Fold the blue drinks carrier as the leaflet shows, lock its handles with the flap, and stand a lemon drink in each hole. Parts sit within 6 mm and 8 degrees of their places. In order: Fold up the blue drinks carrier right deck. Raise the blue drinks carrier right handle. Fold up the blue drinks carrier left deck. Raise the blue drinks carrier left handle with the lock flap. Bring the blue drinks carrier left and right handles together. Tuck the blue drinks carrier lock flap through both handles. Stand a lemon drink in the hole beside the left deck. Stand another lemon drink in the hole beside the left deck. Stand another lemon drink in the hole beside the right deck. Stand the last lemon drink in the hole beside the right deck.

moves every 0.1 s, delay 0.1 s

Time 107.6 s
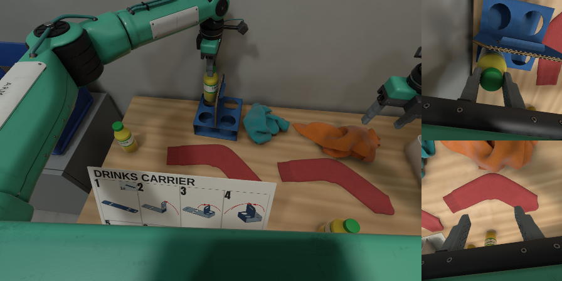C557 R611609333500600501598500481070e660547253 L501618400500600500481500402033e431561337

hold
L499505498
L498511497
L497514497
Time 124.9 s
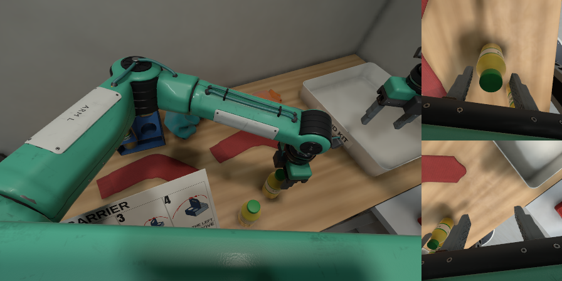C557 R611609334500600501598500481070e660546254 L552641311500600500503500400058e462575332

L499499499500500500460
L499499499500500500465
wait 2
L499496499
L499481499
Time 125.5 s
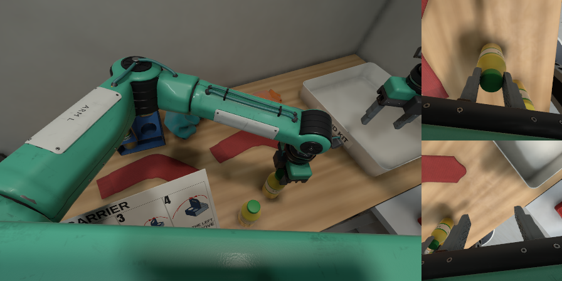C557 R611609334500600501598500481070e660546254 L552641311500600500503500400033e462575332

L498463500
L494453503
L486455507e488475506
L470469518e470481508
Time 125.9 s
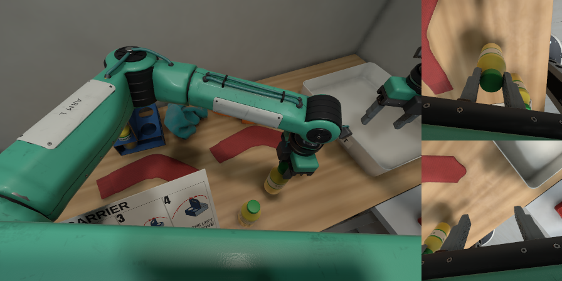C557 R611609334500600501598500481070e660546254 L551631311500600500503500400033e461569334

L454483529e451488509
L444492535
L443494535
L444495535
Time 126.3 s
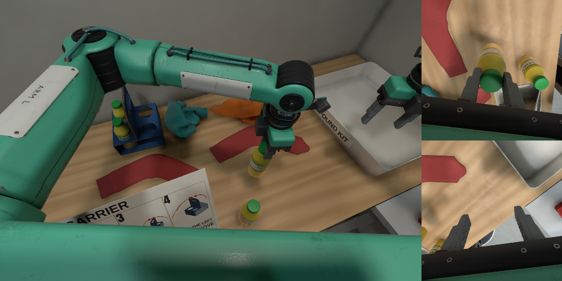C557 R611608334500600501598500481070e660546254 L534619322500600500503500400033e442563337

L444496535
L444496535
L443496536e447495489
L443496536e451494487
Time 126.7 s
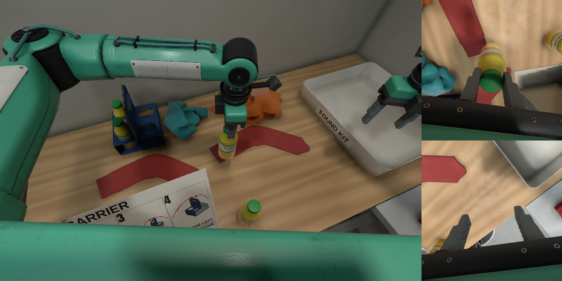C557 R611608334500600501598500481070e660546253 L511618337500600500503500400033e418562335

L443496535e453493485
L443496535
R499498499 L444495536
L444495536
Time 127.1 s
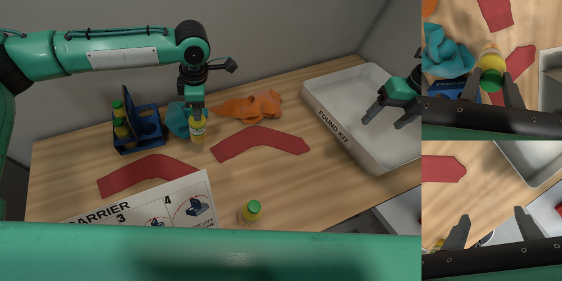C557 R611609333500600501598500481070e660546253 L488617353500600499503499400033e398560329

L444496535
L443496535e473495484
L444495535
L444495536
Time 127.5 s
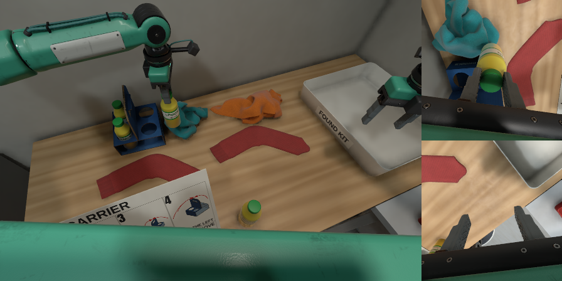C557 R611609334500600501598500481070e661546253 L467616366500600499503499400033e384559321

L446497534
L455504527
L469509519
L484508509
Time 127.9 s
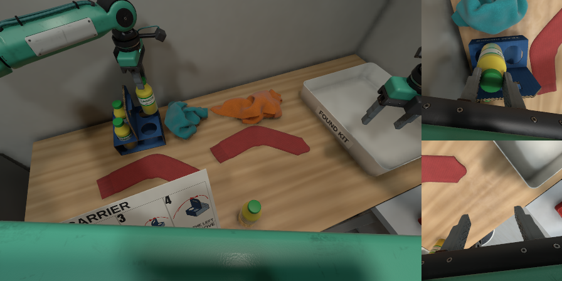C557 R611609333500600501598500481070e661546253 L445615381501600500503500400033e377559316

L495502502
hold
hold
hold
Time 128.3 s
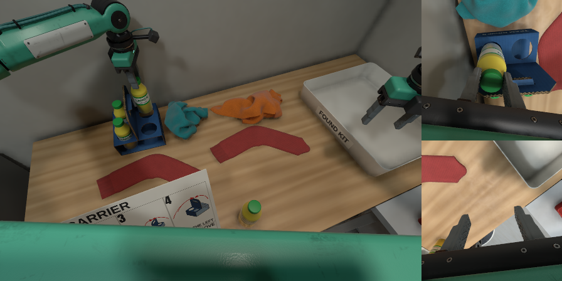C557 R611609333500600501598500481070e661546253 L439618385500600500503500400033e376561315

hold
L501498499
hold
hold
hold
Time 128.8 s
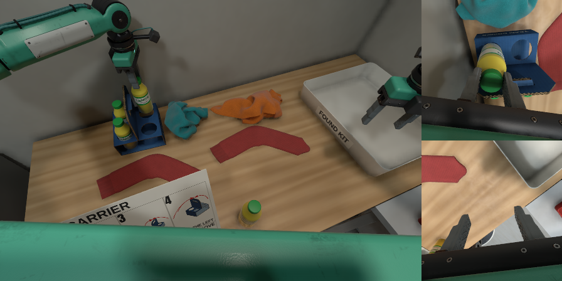C557 R611609333500600501598500481070e661546253 L439618385500600500503500400033e376561315

L498504498
L496510497e500501500
L496514497
L497514498
L499519498
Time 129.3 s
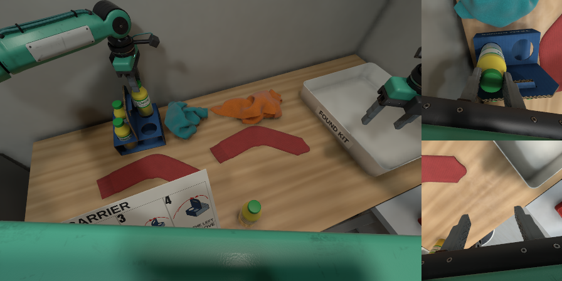C557 R611609333500600501598500481070e661546253 L438622385500600500503500400033e376561315

L500522499
L500527499
L500528499
L500523498
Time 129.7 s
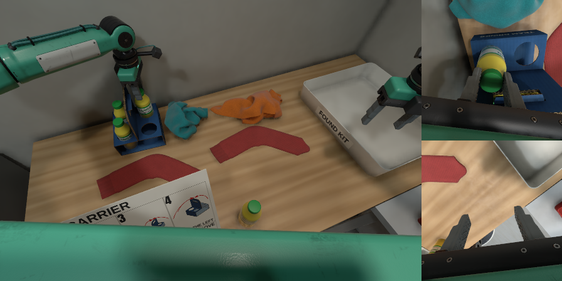C557 R611609333500600501598500481070e661546253 L438632385500600500503500400033e376566315

L500515499
L500507499
hold
hold
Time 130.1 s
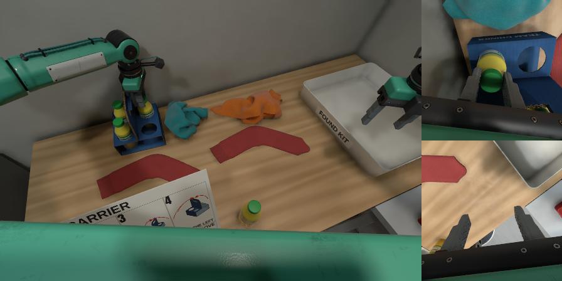C557 R611609333500600501598500481070e661546253 L438640385500600500503500400033e377570315

hold
L499501499500500500525
hold
hold
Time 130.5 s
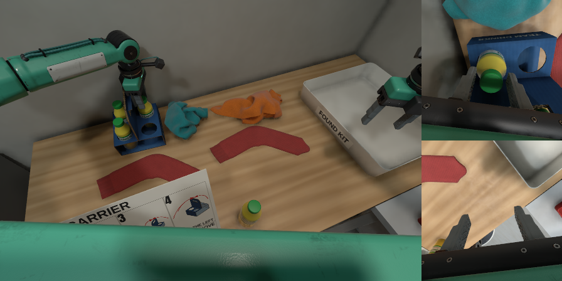C557 R611609334500600501598500481070e661546254 L438640385500600500503500400048e377570315

hold
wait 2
L501490497
L503474495500499500500e499488501
L514465484500498500500e498482501
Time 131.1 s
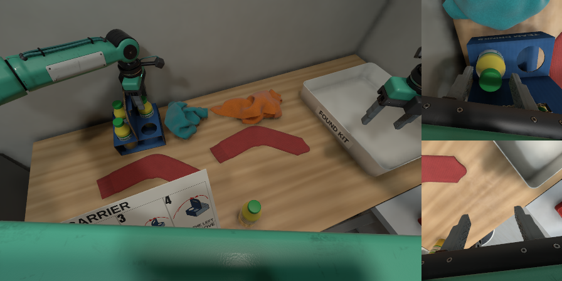C557 R611609334500600501598500481070e661546253 L438639385500600500503500400058e377569315

L529469467500497500500
L542480454500497500500
L547487449500496500500
L548492448500496500500
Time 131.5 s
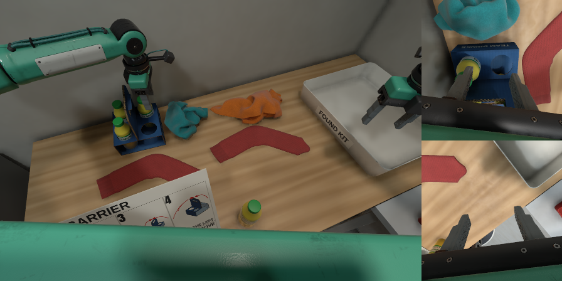C557 R611608334500600501598500481070e661546254 L452626371500600501507501400058e376564315

L548493447499495500500
L549493447499495499500e521498515
L549493447500496499500e525498517
L548492447500496500500
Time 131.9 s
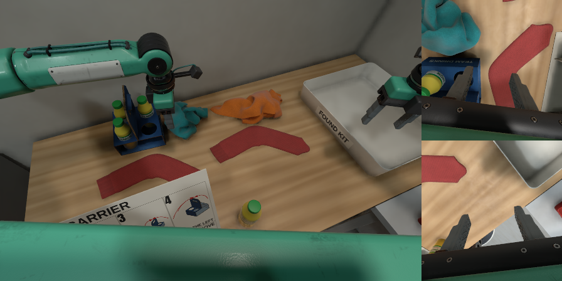C557 R611609334500600500598500481070e661546254 L472624349500600501514501401058e382564320

L548493447499496500500
L548493448499496499500
L548493448499496499500
L547495448500495500500
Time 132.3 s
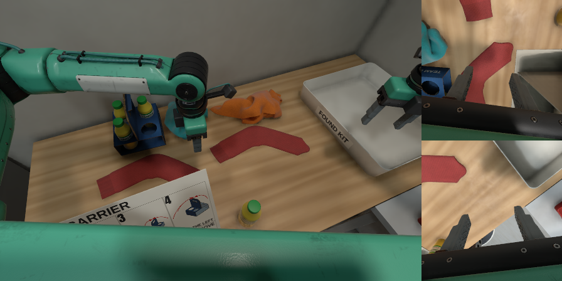C557 R611609334500600500598500481070e660546254 L493621327500600500520500402058e397564328

L547500448500495500500e560504517
L547506448500496499500
L546510448499496499500
L545513448499496499500
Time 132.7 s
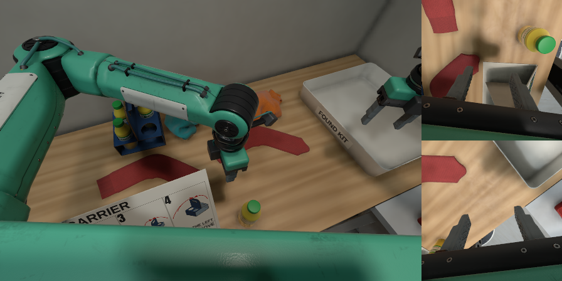C557 R611609334500600501598500481070e660546254 L513622306500600501527501404058e422567335

L546514449500496499500
L536510460500497499500
L518505479
hold
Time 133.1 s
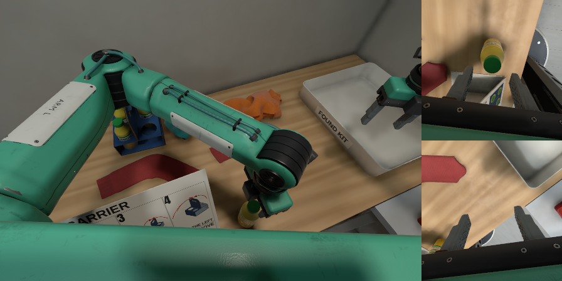C557 R611609334500600501598500481070e660546254 L529627288499600500532501405058e448573335

hold
hold
hold
L500514500
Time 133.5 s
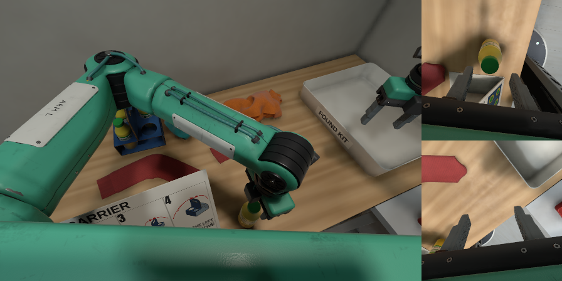C557 R611609334500600501598500481070e660546254 L530627288500600500532500405058e450574335

L499528501
L498532501
L498526500
L498516499
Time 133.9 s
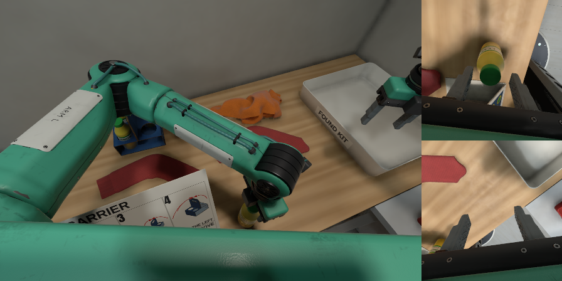C557 R611609334500600501598500481070e660546254 L530638288500600500532500405058e449579334

hold
hold
hold
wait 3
L498499499
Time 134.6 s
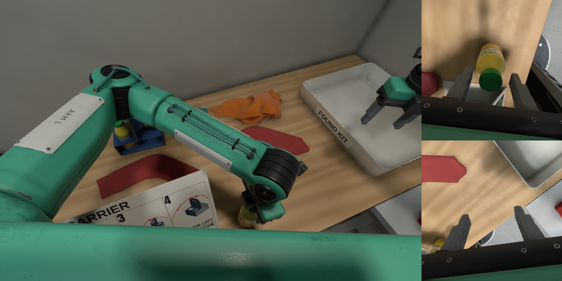C557 R611609334500600501598500481070e660546254 L529641288500600500532500405058e449581334

hold
hold
hold
L499499499500500500460
L499499499500500500460
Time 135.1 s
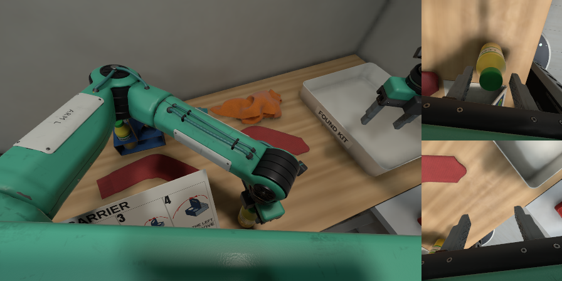C557 R611609334500600501598500481070e660546254 L529641288500600500532500405058e448581334

L499499499500500500460
L499500499500500500465
hold
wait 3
L499489499
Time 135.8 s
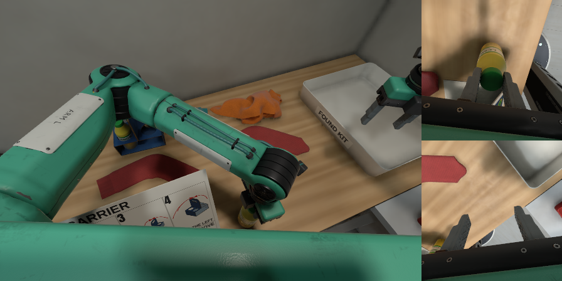C557 R611609334500600501598500481070e660546254 L529641288500600500532500405033e448581334

L499471499e502482504
L497457502
L490452507
L478461518
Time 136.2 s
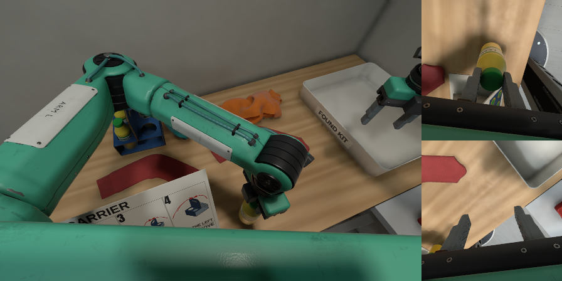C557 R611609334500600501598500481070e660546254 L528628289500600500532500405033e448575335

L462476533
L451489543
L447494546
L447495546
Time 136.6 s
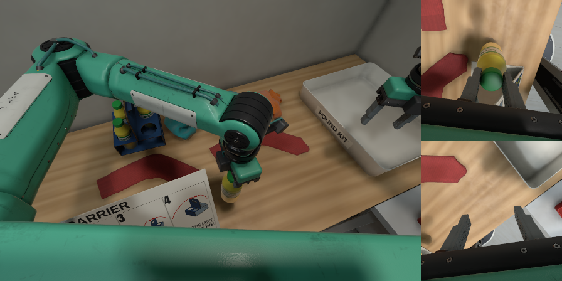C557 R611609334500600501598500481070e660546254 L512620303500600500531499405033e429568336

L448495545501501501500
L448495545
L448495546
L447495547
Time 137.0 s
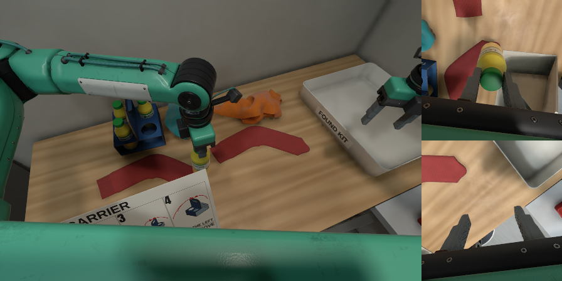C557 R611609334500600501598500481070e660546254 L491618323500600500531500405033e401565330

L447495546500501500500e454492475
L448495545e461491476
L448495546
L447495546501500501500
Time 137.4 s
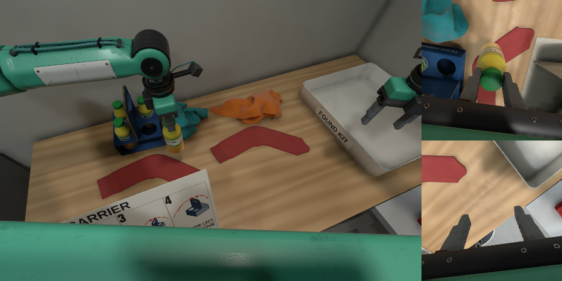C557 R611609334500600501598500481070e661546254 L469616343500600499530499404033e381562319

L447495546
L453499541
L464507532500501500500
L478509519
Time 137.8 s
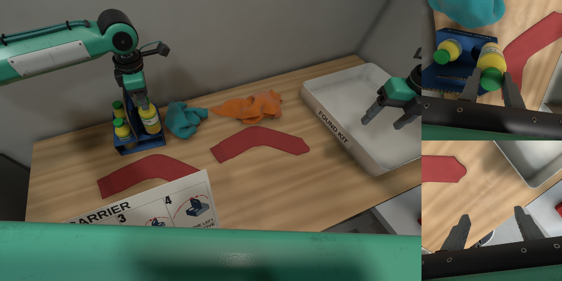C557 R612609334500600501598500481070e661546254 L449616361500600500529500404033e371561311

L491505508
hold
hold
L500498498
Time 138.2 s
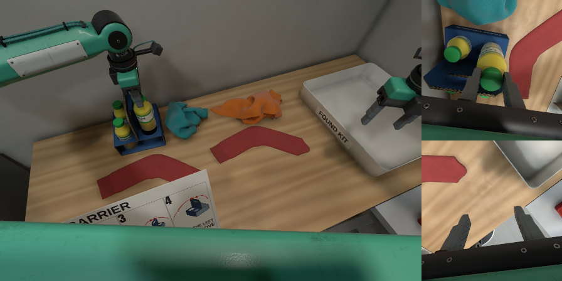C557 R611609334500600501598500481070e661546253 L445619365500600500528500404033e369562309

hold
L499499499
L497504499
L495510498
L495514498e499502499
